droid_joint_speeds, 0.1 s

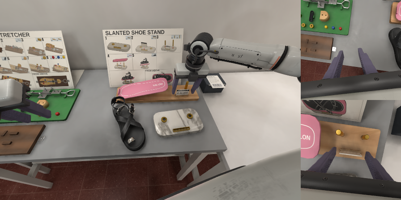R joints 84 56 -89 95 -101 80 55, 526 -326 55, 16 -4 -99, -27 -96 0, 88. L joints 70 54 -52 125 72 -105 -120, 458 240 179, 38 0 -93, 0 -100 0, 45. Torso joints 385. Head -18 48. Camera 145 -25 492, 64 -21 -74, -31 -95 0

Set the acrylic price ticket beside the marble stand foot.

[-0.01, -0.01, 0.00, -0.01, 0.00, 0.00, -0.01, 0.57, 0.00, 0.00, 0.00, 0.00, 0.00, 0.00, 0.00, 0.65, 0.000, 0.00, 0.00]
